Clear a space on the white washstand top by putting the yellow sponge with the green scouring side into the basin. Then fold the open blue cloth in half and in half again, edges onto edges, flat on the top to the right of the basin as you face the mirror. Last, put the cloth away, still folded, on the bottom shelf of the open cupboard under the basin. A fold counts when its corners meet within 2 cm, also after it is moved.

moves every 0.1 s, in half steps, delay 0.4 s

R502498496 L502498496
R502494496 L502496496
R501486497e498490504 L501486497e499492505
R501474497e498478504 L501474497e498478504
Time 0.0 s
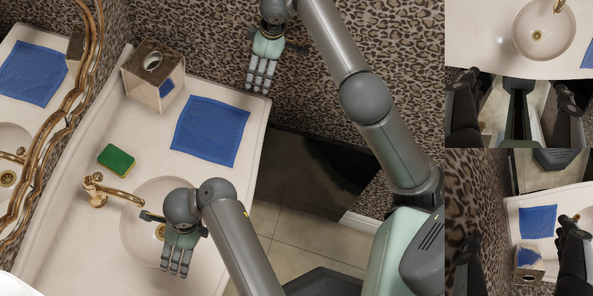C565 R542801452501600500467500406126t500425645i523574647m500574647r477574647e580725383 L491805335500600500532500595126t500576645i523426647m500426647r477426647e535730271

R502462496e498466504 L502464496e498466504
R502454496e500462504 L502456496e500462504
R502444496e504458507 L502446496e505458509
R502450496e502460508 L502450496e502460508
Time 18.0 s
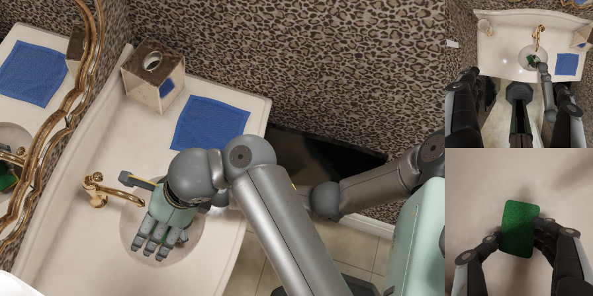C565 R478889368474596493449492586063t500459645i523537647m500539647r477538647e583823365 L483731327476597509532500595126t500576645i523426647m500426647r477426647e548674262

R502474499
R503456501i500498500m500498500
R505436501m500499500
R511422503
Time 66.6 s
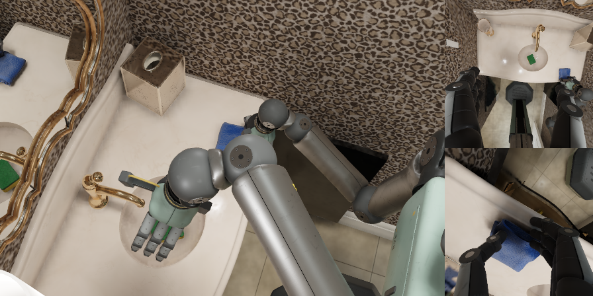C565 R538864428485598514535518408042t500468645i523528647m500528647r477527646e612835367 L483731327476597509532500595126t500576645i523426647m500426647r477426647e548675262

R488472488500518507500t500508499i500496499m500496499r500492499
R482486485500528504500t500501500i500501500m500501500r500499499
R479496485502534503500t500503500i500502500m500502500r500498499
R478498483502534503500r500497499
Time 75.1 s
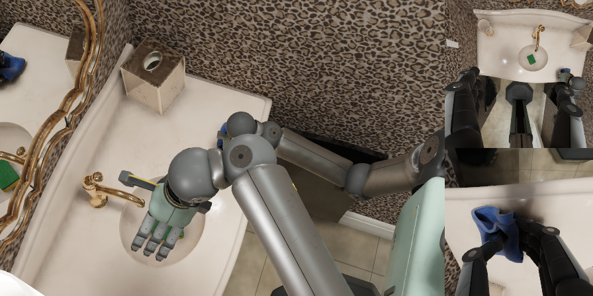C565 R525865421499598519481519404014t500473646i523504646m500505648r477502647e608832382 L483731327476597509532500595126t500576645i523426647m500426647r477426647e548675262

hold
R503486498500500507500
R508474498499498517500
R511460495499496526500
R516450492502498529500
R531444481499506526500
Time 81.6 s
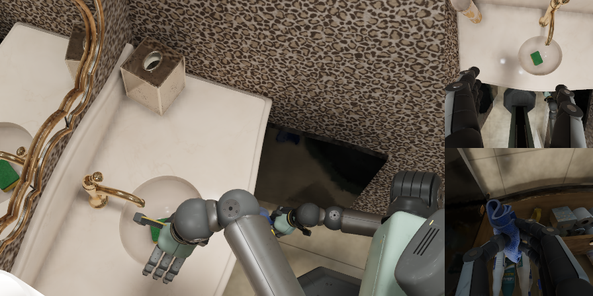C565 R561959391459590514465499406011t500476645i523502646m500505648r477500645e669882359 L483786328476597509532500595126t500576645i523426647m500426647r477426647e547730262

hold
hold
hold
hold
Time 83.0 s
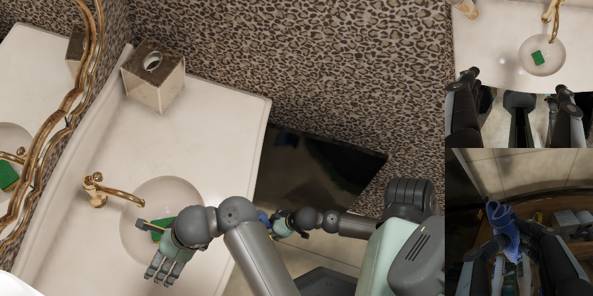C565 R562969391459590514465499406011t500476645i523502646m500505648r477500645e669892359 L483796328476597509532500595126t500576645i523426647m500426647r477426647e548739262

R502540499e500540500 L503540498e498542501
R502538499e500540500 L503538498e499542503
R500538500e499542498 L502540499e498542501
R500538500e499542498 L502538499e499542503
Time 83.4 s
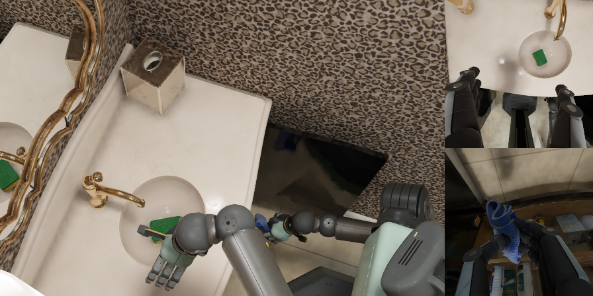C565 R561979391459590514465499407011t500476645i523502646m500505648r477500645e668901359 L483806328476597509532500595126t500576645i523426647m500426647r477426647e547749262

R499540498e500542500 L501540497e499542503
R500542500e500542500 L502540499e498542501
R502538499e500540500 L503538498e498542501
R502538499e500540500 L502538499e500540500
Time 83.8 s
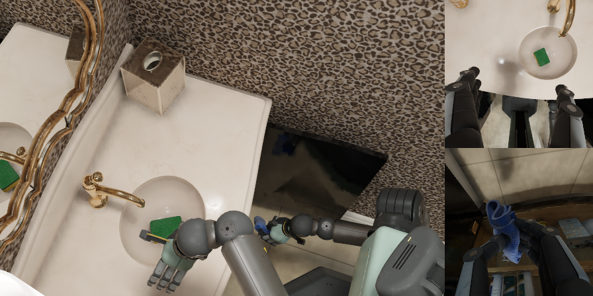C565 R561988391459590514465499407011t500476645i523502646m500505648r477500645e668910359 L483815328476597509532500595126t500576645i523426647m500426647r477426647e547758262

R502536499e500540500 L501538497e501540502
R500536500e500540500 L501538497e499540503
R500538500e500540500 L502536499e499540503
R500540500e500540500 L502540499e498542501
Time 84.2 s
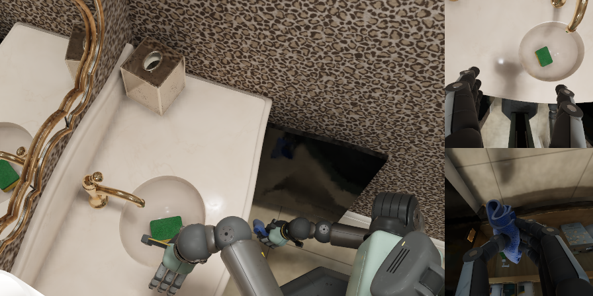C565 R562997390459590514465499407011t500476645i523502646m500505648r477500645e668919359 L483824328475597509532500595126t500576645i523426647m500426647r477426647e547767261

R500540500e500542500 L503540498e498542501
R500540500e500542500 L503540498e500542500
R500538500e500540500 L502538499e501540502
R502536499e502540499 L502536499e499540503
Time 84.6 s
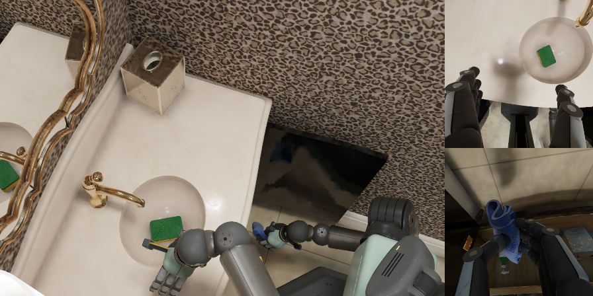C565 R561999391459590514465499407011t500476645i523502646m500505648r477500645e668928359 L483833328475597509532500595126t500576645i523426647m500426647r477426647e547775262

R501530497e502538499 L501530497e503540505
R499522498e502534496 L501522497e505534509
R500512500e501520497 L502512499e504520507
hold
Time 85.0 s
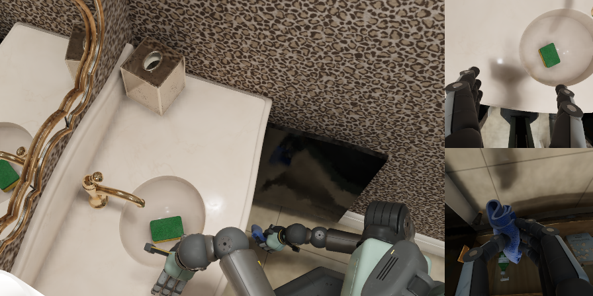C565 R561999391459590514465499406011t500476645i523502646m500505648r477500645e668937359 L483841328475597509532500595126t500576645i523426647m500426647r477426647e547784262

hold
hold
hold
hold
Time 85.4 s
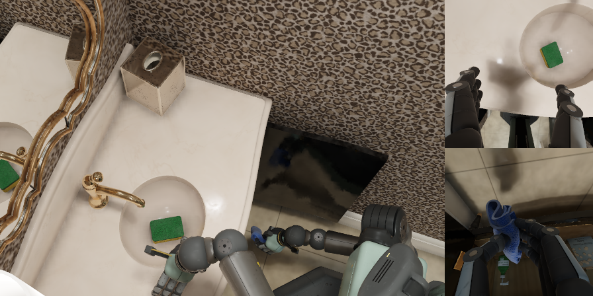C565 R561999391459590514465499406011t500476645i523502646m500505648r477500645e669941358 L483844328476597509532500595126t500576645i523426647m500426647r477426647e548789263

hold
R484498512
R464498529503500501500
R443500544504498500500
R430500554506496499500
R424500563506498499500e419526535
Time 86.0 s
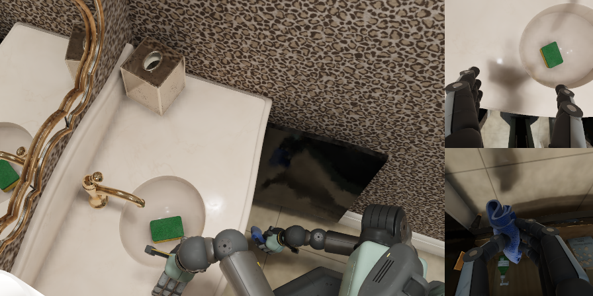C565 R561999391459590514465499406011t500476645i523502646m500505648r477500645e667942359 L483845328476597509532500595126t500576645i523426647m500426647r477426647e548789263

R423500566505500497500e413522534
R422502564506500499500e413516541
R424502567508502498500e416508546
R424502567508502498500e414502547
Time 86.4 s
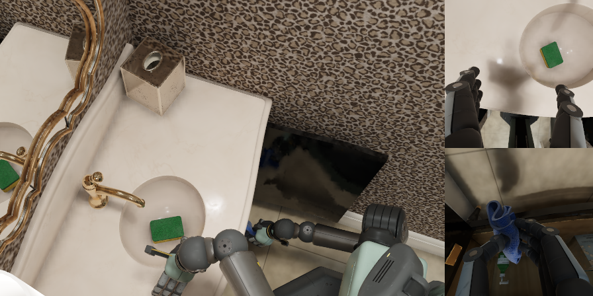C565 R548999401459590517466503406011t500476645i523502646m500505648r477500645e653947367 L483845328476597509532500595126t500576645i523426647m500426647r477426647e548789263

R424502567506502499500e413496546
R427504565506502499500e417492544
R432506558508500498500e419486540
R446516538506500499500
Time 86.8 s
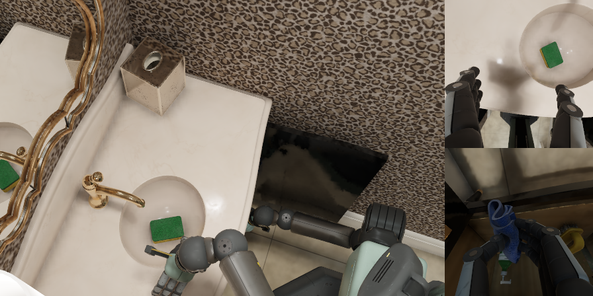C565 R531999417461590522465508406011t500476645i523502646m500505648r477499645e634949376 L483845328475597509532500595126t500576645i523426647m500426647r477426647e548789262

R460526519
R472534500
R478538487
R482536478
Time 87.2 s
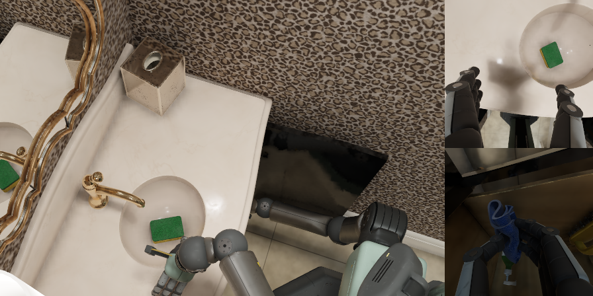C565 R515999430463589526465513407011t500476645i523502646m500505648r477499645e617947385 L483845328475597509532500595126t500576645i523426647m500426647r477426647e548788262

R488530472
R490524468
R489520467
R489514470
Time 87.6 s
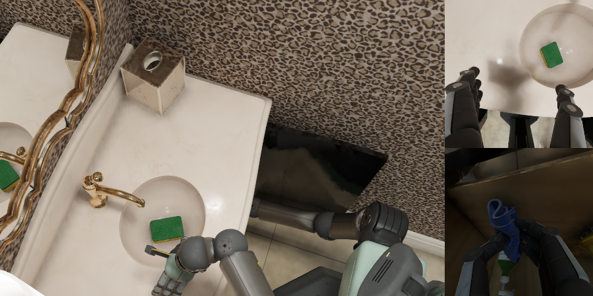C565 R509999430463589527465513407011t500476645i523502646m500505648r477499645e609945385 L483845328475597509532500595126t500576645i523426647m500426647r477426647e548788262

R491512470
R496506482
hold
hold
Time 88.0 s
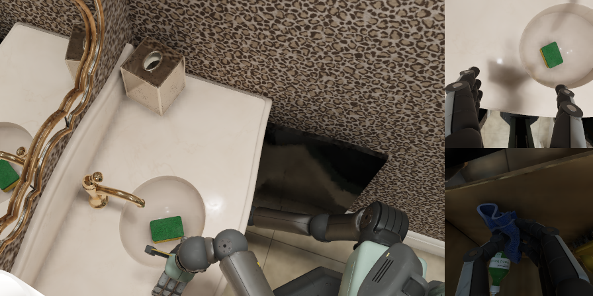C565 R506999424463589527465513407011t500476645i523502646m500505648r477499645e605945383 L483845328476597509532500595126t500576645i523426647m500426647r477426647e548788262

hold
hold
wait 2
Rt500508498i500501500m500496498r500501500
Rt500501499i500512501m500508499r500513502
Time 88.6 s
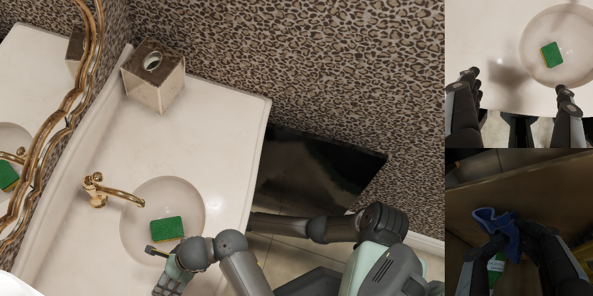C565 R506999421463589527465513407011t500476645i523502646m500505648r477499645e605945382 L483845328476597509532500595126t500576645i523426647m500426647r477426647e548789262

Rt500494500i500518501m500520499r500521501
Rt500492500i500522501m500524499r500525501
Rt500491500i500521500m500522499r500519500
Rt500494500m500513499r500515500
Rt500497500m500505500
hold
R502488499m500499500
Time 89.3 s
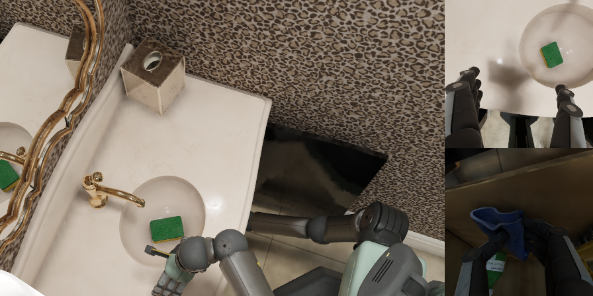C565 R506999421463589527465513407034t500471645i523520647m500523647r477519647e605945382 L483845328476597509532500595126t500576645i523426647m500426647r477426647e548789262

R504472500m500499500
R511460498
R515454498
R517458497
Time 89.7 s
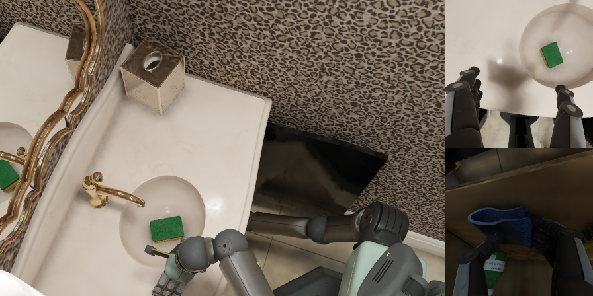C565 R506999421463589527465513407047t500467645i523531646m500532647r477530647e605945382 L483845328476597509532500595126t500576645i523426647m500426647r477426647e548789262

R520464497e528508492
R517474497
hold
hold
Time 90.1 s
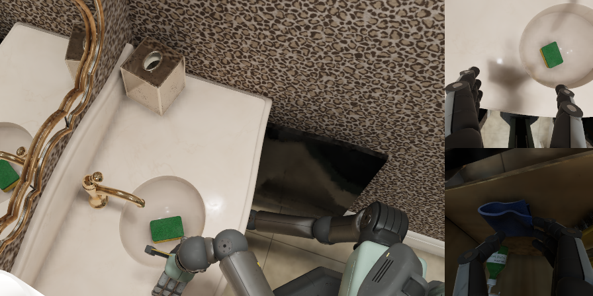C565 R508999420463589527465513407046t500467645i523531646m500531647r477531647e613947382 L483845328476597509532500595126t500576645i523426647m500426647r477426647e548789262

hold
R500498500
R503496501
R517492501
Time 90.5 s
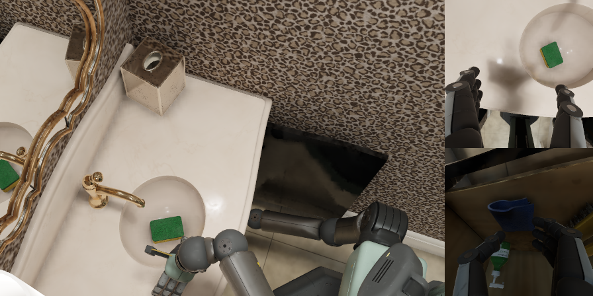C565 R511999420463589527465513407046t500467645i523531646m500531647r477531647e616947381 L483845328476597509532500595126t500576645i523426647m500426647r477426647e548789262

R535486500
R556478499
R567474499
R574472499
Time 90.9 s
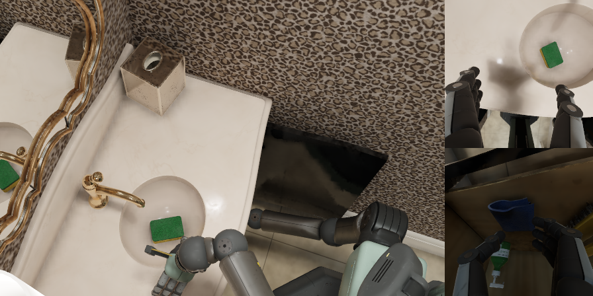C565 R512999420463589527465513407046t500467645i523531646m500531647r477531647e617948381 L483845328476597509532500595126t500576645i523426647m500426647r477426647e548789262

R570474500
R555480502e552500485
R538486500e532500487
R520492497e515500493
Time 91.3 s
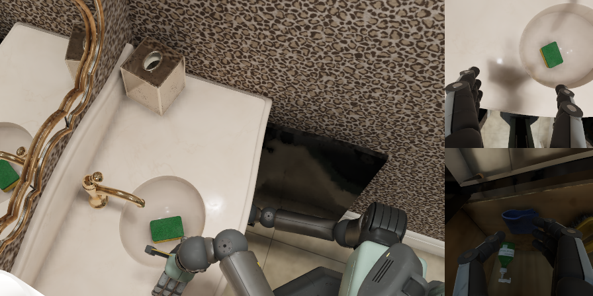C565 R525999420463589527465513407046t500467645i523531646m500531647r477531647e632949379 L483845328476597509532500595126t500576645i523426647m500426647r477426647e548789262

Re503500501
R500498500
hold
R497500499502502499500t500498500i500502500m500502500r500502500
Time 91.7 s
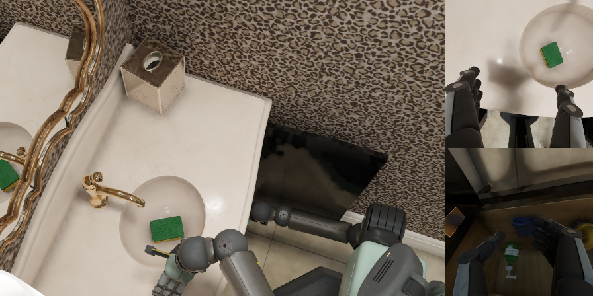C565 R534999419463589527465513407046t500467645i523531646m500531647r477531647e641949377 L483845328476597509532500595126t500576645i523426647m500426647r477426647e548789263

R480508498502506499500t500495500i500506500m500506500r500506500
R458518497502510496500t500491500i500509500m500509500r500509500
R437530496504514495500m500508500r500508500
R424538495505518492500
R424538495505518492500
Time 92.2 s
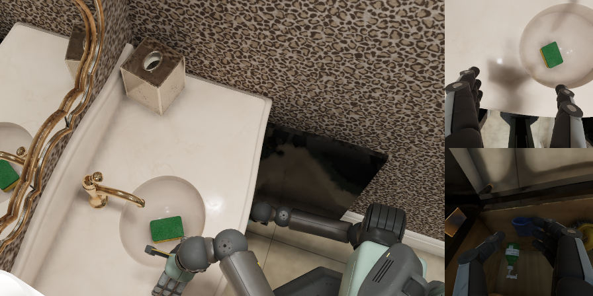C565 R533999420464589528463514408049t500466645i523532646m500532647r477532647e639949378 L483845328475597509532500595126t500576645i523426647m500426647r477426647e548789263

R434534496504516495500
R454534498502510496500
R472534500e442488486
R485534502
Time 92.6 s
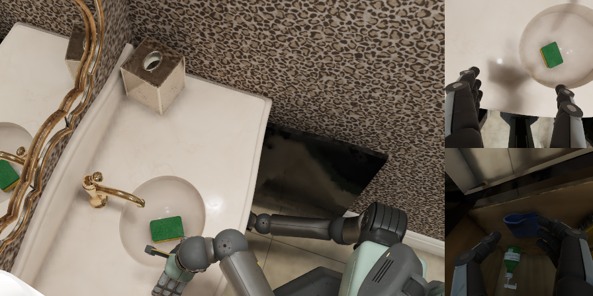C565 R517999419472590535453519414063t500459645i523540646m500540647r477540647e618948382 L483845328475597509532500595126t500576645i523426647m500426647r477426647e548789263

R489530502
R494516501
hold
R502498499
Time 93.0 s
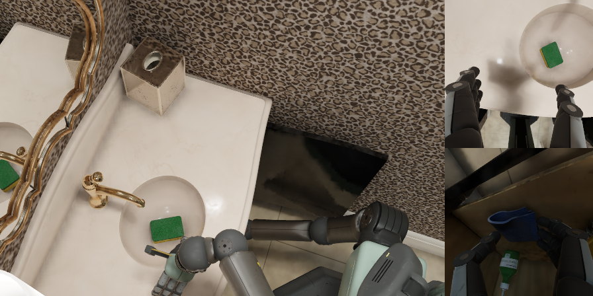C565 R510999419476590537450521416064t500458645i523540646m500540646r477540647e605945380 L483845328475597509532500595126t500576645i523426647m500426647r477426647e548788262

hold
R502498499501500502500t500498500i500502500m500502500r500502500
R501500502505498504500t500497500i500503500m500503500r500503500
R504504502509496506500
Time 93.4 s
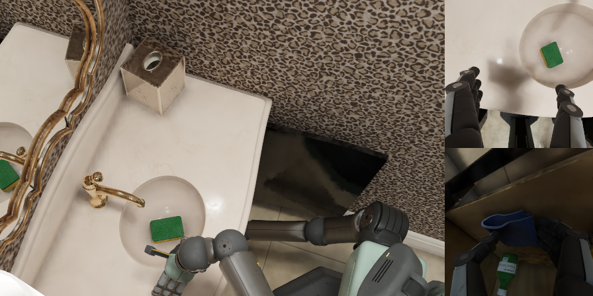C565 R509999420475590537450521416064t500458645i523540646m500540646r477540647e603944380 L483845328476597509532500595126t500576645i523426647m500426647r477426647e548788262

R504504507506496506500
R505504509501496506500
R505502511497498507500
R507500512491500505500
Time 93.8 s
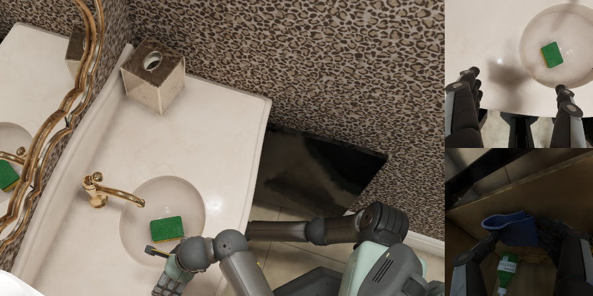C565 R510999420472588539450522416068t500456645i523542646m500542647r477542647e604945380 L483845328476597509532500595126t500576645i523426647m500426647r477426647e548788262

R506498513487500506500
R506498513487500506500
R505498511489500505500
R503498510489500505500
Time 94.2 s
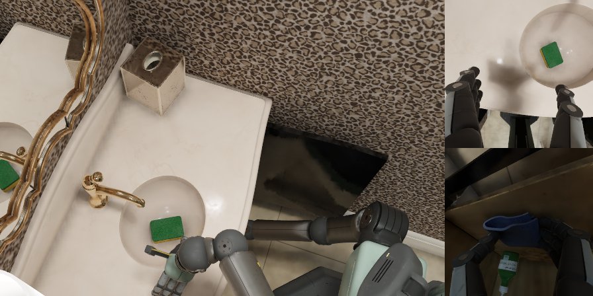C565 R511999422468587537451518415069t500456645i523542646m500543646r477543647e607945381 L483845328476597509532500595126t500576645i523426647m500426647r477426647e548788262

hold
hold
hold
hold
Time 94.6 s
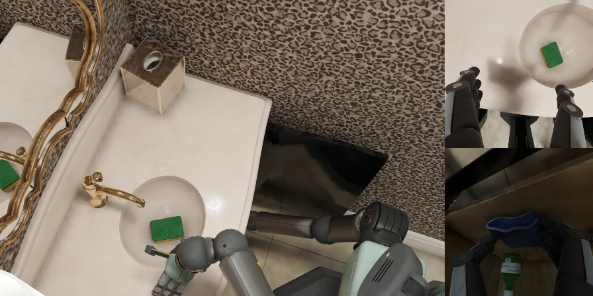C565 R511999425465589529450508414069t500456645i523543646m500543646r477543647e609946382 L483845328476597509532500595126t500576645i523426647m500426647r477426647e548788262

hold
hold
R499498498
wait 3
R502498503496500500500t500501500i500499500m500499500r500499500
R503496505490502503500t500505500i500497500m500498500r500498500
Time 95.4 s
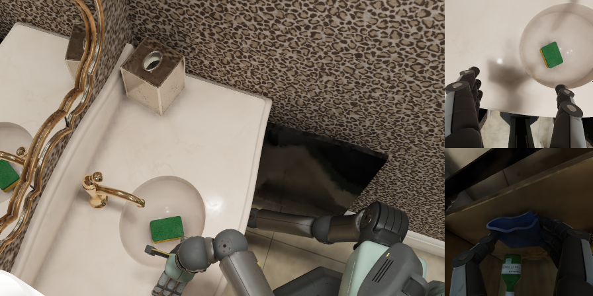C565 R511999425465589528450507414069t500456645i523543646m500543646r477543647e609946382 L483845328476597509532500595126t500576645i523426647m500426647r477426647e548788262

R504496507489504505500t500508500i500496500m500496500r500496500
R503496505489504505500t500510499i500495500m500495500r500495500
R501496506490504503500t500509499i500495500m500494500r500494500
R501496506497504502500t500508499i500494500m500494500r500494500
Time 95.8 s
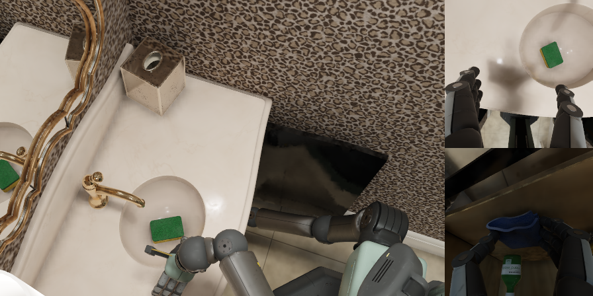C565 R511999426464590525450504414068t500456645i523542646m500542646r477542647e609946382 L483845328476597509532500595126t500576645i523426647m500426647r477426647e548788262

R500498504503504501500t500507499i500493499m500493499r500494499
R500498500508502498500t500507499i500493499m500494499r500494499
R497496495517500494500t500507499i500494499m500494499r500494499
R496496493525500492500i500495500m500495500r500495500
